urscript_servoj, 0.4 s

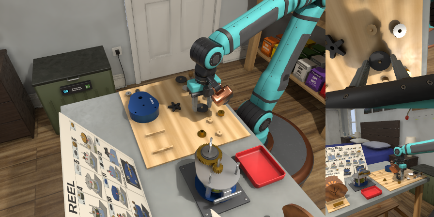R joints -13 -24 129 0 75 -77, 396 75 881, 0 0 -100, -100 0 0, 49. Camera 750 708 1510, -22 -71 -66, -94 33 -4
servoj([-0.2232, -0.4172, 2.2474, -0.0044, 1.3104, -1.3472])
rq_move(141)

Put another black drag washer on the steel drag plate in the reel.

servoj([-0.2228, -0.4223, 2.2209, -0.0042, 1.3424, -1.3478])
rq_move(160)
